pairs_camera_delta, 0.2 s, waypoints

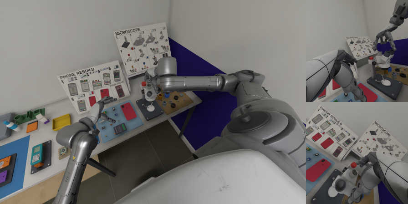R -11 -101 696, -2 57 82, -48 -73 49, 104, tips 9 -8 134, 26 111 135, 7 112 135, -11 44 71. L -216 46 637, 48 10 87, 9 98 -16, 104, tips 9 10 133, 25 -112 135, 7 -113 135, -11 -113 131. Base. Head -29 50. Camera 741, 0 -64 -77

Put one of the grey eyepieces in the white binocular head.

R: position x=+27 y=-17 z=-7 rotation rx=+1.4 ry=-0.7 rz=-1.0 grip=-18 thumb thumb_x=+2 thumb_y=+11 thumb_z=+1 index index_x=+0 index_y=-9 index_z=+1 middle middle_x=+0 middle_y=-9 middle_z=+0 ring ring_x=+0 ring_y=+0 ring_z=+0 | L: position x=+0 y=+0 z=+0 | base forward=+0 left=+0 turn_left=+0.0 | head pan=+0.2 tilt=+0.0
